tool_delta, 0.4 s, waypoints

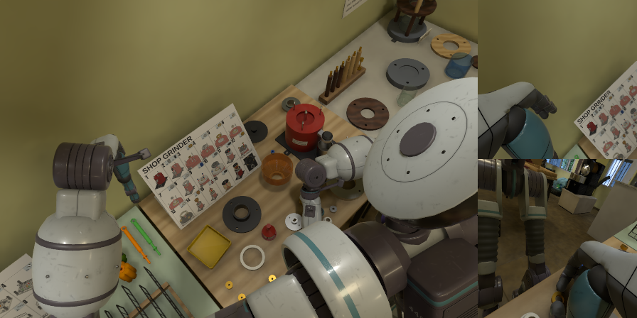R 183 1205 423, 20 98 -7, -30 -1 -95, 8, tips 24 36 134, 26 75 136, 8 54 93. L -342 699 411, 0 100 0, 45 0 -89, 119, tips 21 14 152, 30 -130 154, 6 -130 154. Base. Camera 1208, -7 85 53, 100 9 0

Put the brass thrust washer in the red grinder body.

R501500497500500500492t500508496i501492496m500500493 L500500500 B500500500
